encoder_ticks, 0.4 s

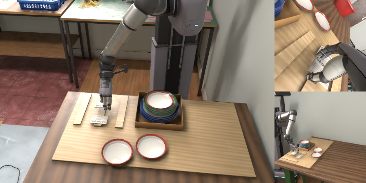R joints 117 18 -44 114 -52 51 42, 370 -433 50, 0 0 -100, 97 -25 0, 47, tips 13 9 105, 20 69 105, 5 69 106, -8 34 52. Torso joints 743. Base. Camera 1228 -450 796, -77 13 -62, 16 99 1
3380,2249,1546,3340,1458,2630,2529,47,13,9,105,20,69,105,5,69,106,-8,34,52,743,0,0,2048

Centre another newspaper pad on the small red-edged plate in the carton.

3526,2149,1542,3461,1387,2606,2627,33,13,12,105,20,67,105,5,67,105,-8,34,52,742,0,0,2048
